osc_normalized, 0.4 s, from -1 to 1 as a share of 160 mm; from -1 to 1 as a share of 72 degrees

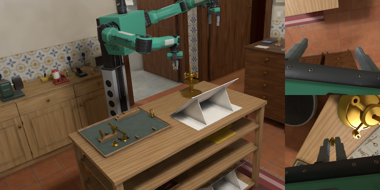R 477 24 228, 0 0 -100, 92 40 0, 14. L 623 420 483, 0 0 -100, -77 64 0, 110. Base. Camera 1444 -1738 902, -54 74 -40, 83 55 -10

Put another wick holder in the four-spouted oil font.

[0.156, 0.431, -0.037, 0.000, 0.000, 0.000, 1.00, 0.000, 0.002, -0.001, 0.000, 0.000, 0.000, -1.00, 0.000, 0.000, 0.000]
